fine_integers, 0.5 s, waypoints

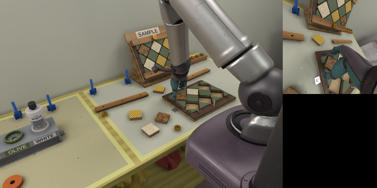R 511 -133 59, 0 0 -100, 74 -68 0, 67, tips 15 6 124, 24 87 125, 6 88 125, -10 40 62, -22 40 56. Base. Camera -134 464 610, 72 -45 -53, -55 -83 -4
51090,-13260,5883,28749,12609,56,6729,1505,569,12434,2352,8748,12548,606,8848,12501,-970,4028,6157,-2196,4008,5553,0,0,0

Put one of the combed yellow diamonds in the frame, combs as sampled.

53572,6754,5223,27042,15979,-103,6663,1523,493,12432,2347,8783,12540,607,8732,12549,-967,4027,6508,-2096,3908,5953,-2,-17,1
